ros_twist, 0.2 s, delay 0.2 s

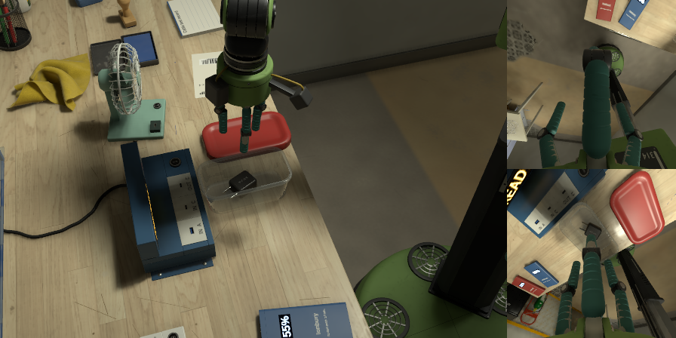R 326 -450 1064, 6 -6 -100, -77 -64 -1, 49. L 477 -1 1290, 0 0 -100, 0 -100 0, 102. Camera 887 -85 1761, -55 -34 -76, -50 87 -2

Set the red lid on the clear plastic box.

right_twist: {linear: {x: -0.162, y: 0.014, z: -0.048}, angular: {x: 0.09, y: 0.12, z: -0.33}}
right_gripper: {position: 0.049}
left_twist: {linear: {x: 0.000, y: 0.000, z: -0.003}, angular: {x: 0.00, y: 0.00, z: 0.00}}
left_gripper: {position: 0.102}
